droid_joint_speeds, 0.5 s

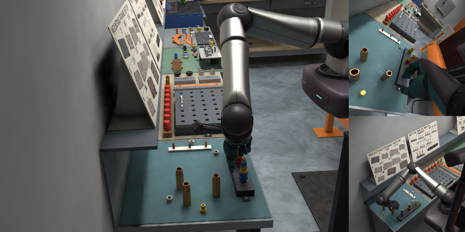R joints 0 76 59 88 110 -98 3, 446 185 136, -1 0 -100, -25 -97 0, 28, tips 15 25 124, 24 68 126, 7 68 125, -10 41 63, -21 39 57. Torso joints 878. Base. Camera 650 1075 753, -5 -89 -45, -100 8 -6

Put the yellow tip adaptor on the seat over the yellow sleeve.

[-0.24, 0.26, -0.17, -0.54, -0.34, 0.17, -0.62, 0.71, 0.000, 0.000, 0.000, 0.000, 0.000, 0.000, 0.000, 0.000, 0.000, 0.000, 0.000, 0.005, -0.001, 0.000, 0.003, 0.000, 0.000, 0.000, 0.000]
